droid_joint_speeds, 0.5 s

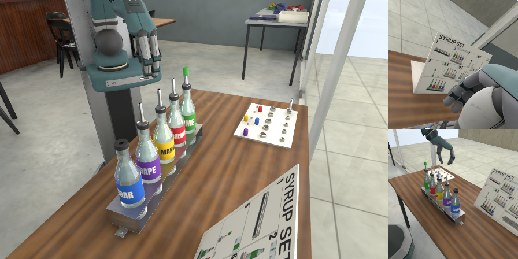R joints 4 16 89 38 0, 653 -23 347, 0 0 -100, 100 -6 0, 23, tips 15 28 124, 24 66 125, 6 66 125. Torso joints 549. Base. Camera 1135 -167 506, -74 40 -54, 47 88 -1

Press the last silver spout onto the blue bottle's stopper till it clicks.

[-0.39, -0.06, 0.20, -0.15, 0.01, 0.76, 0.000, 0.000, 0.000, 0.000, 0.000, 0.000, 0.000, 0.000, 0.000, 0.000, 0.000, 0.000, 0.000]
